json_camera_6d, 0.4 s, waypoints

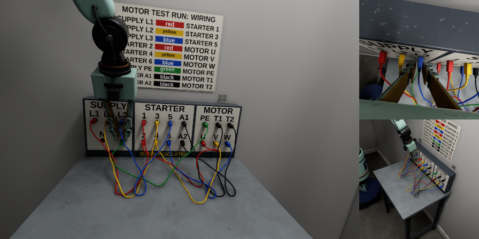R -216 53 663, -11 82 56, 99 4 14, 22. Base. Camera 337, 7 -97 -24
{"arm": {"position": [-0.216, 0.053, 0.663], "rotation": [-0.091, -0.566, 0.820, 0.990, 0.039, 0.136], "gripper": 0.022}, "base": [0.000, 0.000, 0.000]}

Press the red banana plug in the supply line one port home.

{"arm": {"position": [-0.215, -0.041, 0.637], "rotation": [-0.091, -0.565, 0.820, 0.990, 0.040, 0.137], "gripper": 0.022}, "base": [0.000, 0.000, 0.000]}
